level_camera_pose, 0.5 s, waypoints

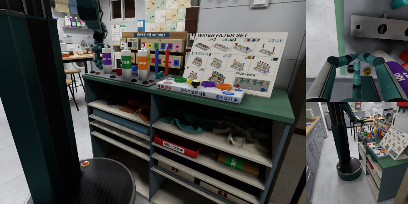R -348 177 1148, 4 100 -2, 51 -4 -86, 8, tips 0 -13 152, 10 6 152, -11 6 152. Base. Camera 983, 1 35 94, 100 -2 0
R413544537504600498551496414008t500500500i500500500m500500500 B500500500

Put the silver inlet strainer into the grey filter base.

R419504535503600499565497424000t500512494i484491490m515491491
